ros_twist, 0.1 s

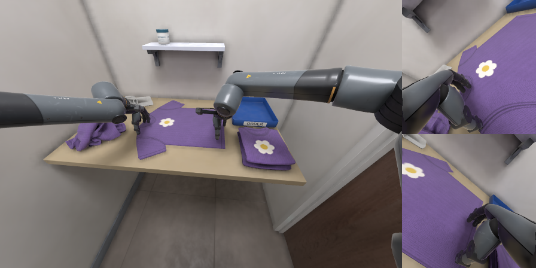R 620 -73 45, 0 0 -100, 100 -9 0, 73, tips 17 2 123, 28 91 125, 6 92 125, -17 92 121. L 655 277 43, 0 0 -100, -100 10 0, 72, tips 17 -2 124, 28 -91 125, 6 -91 125, -17 -92 121. Base. Head 0 40. Camera 136 0 427, 77 0 -64, 0 -100 0

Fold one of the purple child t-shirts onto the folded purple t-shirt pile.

right_twist: {linear: {x: -0.002, y: 0.002, z: -0.006}, angular: {x: 0.00, y: 0.00, z: 0.00}}
right_gripper: {position: 0.073}
right_thumb: {thumb_x: 0.000, thumb_y: 0.000, thumb_z: 0.000}
right_index: {index_x: 0.000, index_y: 0.000, index_z: 0.000}
right_middle: {middle_x: 0.000, middle_y: 0.000, middle_z: 0.000}
right_ring: {ring_x: 0.000, ring_y: 0.000, ring_z: 0.000}
left_twist: {linear: {x: 0.002, y: -0.002, z: -0.007}, angular: {x: 0.00, y: 0.00, z: 0.00}}
left_gripper: {position: 0.072}
left_thumb: {thumb_x: 0.000, thumb_y: 0.000, thumb_z: 0.000}
left_index: {index_x: 0.000, index_y: 0.000, index_z: 0.000}
left_middle: {middle_x: 0.000, middle_y: 0.000, middle_z: 0.000}
left_ring: {ring_x: 0.000, ring_y: 0.000, ring_z: 0.000}
cmd_vel: {linear: {x: 0.000, y: 0.000}, angular: {z: 0.00}}
head: {pan: 0.00, tilt: 0.00}
